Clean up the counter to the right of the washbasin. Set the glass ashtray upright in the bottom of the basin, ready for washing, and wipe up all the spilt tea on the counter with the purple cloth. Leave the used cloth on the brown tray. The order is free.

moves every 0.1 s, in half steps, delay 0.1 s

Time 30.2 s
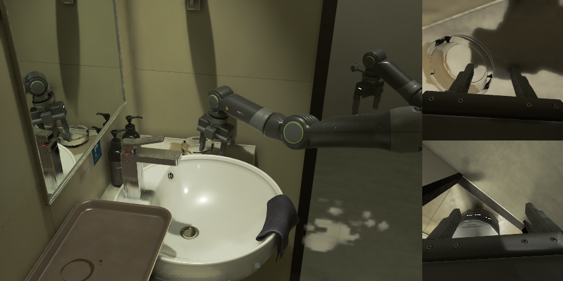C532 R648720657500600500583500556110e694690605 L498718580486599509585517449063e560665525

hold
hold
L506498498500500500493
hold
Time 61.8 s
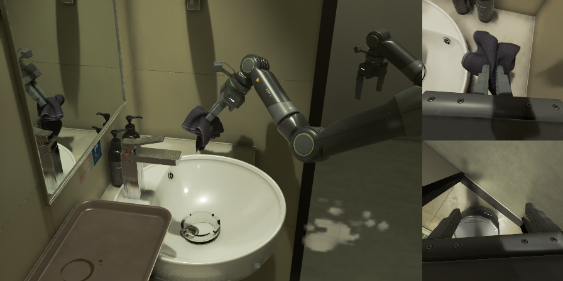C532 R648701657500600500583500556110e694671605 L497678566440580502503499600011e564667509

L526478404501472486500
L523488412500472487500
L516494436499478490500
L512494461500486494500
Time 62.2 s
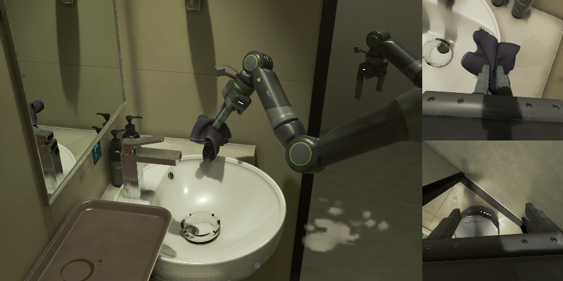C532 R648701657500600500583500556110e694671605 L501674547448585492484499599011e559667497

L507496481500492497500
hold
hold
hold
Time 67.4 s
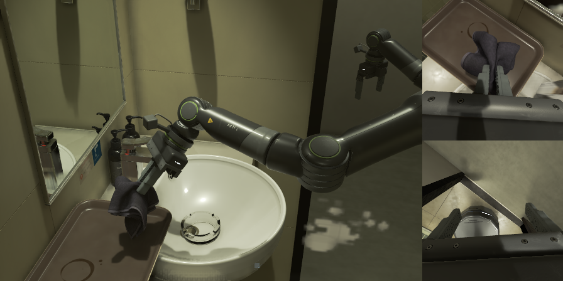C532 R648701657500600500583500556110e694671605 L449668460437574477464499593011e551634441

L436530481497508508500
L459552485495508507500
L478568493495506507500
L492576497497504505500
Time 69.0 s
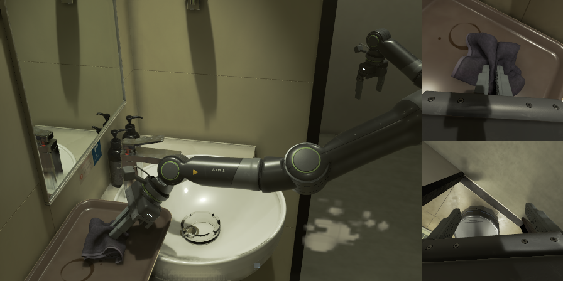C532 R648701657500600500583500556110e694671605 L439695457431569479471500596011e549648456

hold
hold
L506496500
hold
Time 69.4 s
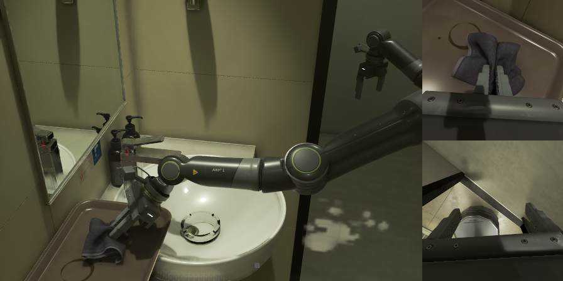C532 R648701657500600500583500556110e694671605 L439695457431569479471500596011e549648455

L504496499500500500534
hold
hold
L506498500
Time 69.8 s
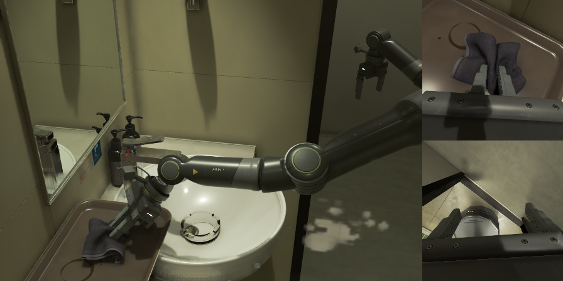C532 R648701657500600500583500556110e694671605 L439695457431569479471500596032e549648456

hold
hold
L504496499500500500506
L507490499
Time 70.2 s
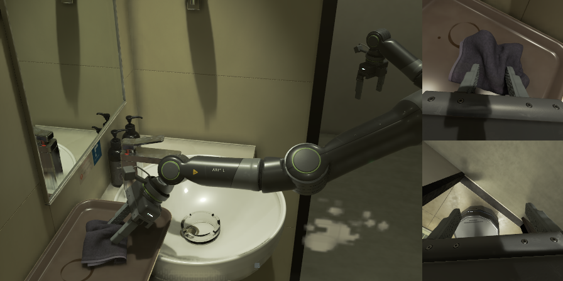C532 R648701657500600500583500556110e694671605 L439695457431570479471500596050e549648456

L510480499500500500515
L517462499
L527444501500500500523
L539432503
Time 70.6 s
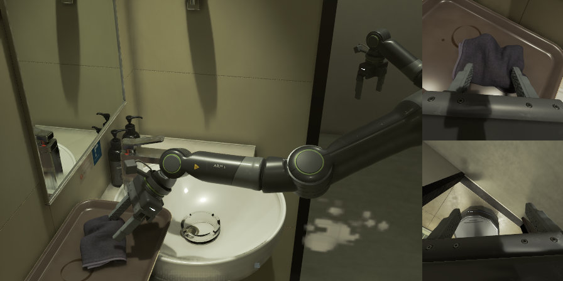C532 R648701657500600500583500556110e694671605 L443686457431570479471500596087e551646448

L555424506501500502524
L561428506
L558440506500500500508
L546456505
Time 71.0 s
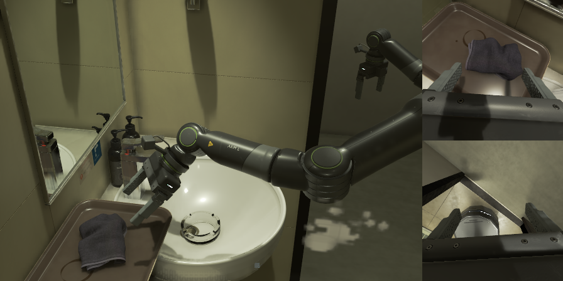C532 R648701657500600500583500556110e694671605 L453673459431569479471500596110e555633432

L532472504
L518484503
hold
hold
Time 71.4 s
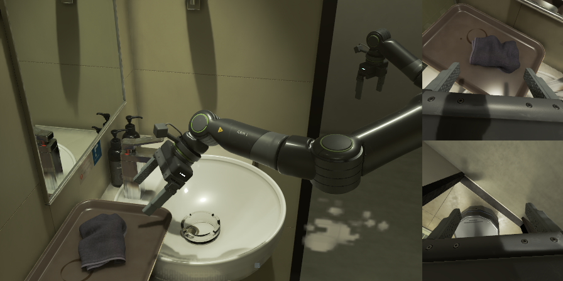C532 R648701657500600500583500556110e694671605 L457670460431569479471500596110e556626429

hold
L506496498
hold
hold
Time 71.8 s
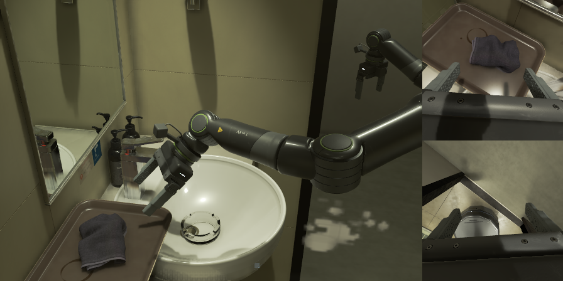C532 R648701657500600500583500556110e694671605 L458670460431569479471500596110e556626429

hold
hold
hold
hold
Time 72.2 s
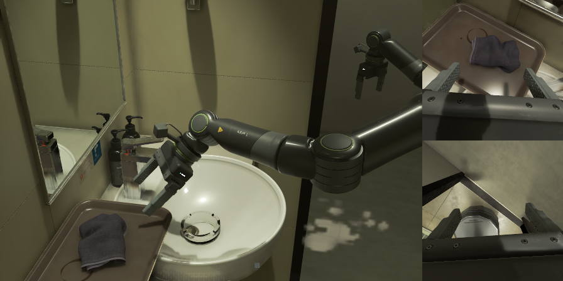C532 R648701657500600500583500556110e694671605 L458670460431569479471500596110e556626429

hold
hold
hold
hold
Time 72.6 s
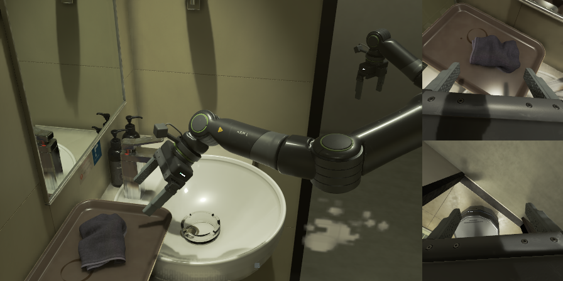C532 R648701657500600500583500556110e694671605 L458670460431569479471500596110e556626429

hold
hold
hold
hold
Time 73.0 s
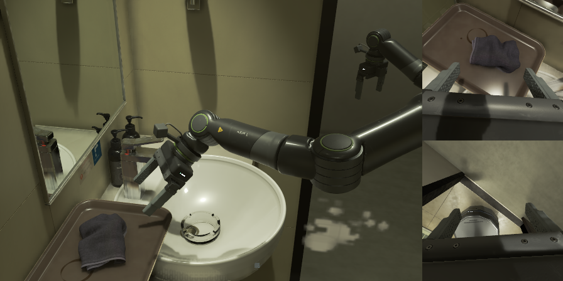C532 R648701657500600500583500556110e694671605 L458670460431569479471500596110e556626429

done
